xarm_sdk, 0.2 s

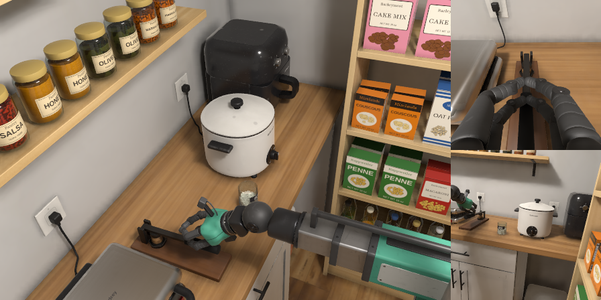R 20 789 119, -4 82 -57, 100 5 0, 0, tips 18 -8 146, 18 5 146, -18 7 146, -18 -6 146. Camera -574 309 1028, 66 38 -64, 45 -89 -7
arm.set_servo_cartesian([20.5, 789.4, 118.6, -179.7, -55.0, 92.5])
arm.set_gripper_position(0)
arm.move_thumb(18.4, -7.6, 145.7)
arm.move_index(18.4, 5.4, 145.9)
arm.move_middle(-18.4, 6.7, 146.3)
arm.move_ring(-18.4, -6.4, 145.5)

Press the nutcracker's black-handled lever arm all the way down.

arm.set_servo_cartesian([19.7, 787.8, 119.1, -179.6, -55.0, 92.2])
arm.move_thumb(18.4, -4.4, 144.3)
arm.move_index(18.4, 1.7, 144.2)
arm.move_middle(-18.4, 1.8, 144.3)
arm.move_ring(-18.4, -2.4, 143.7)
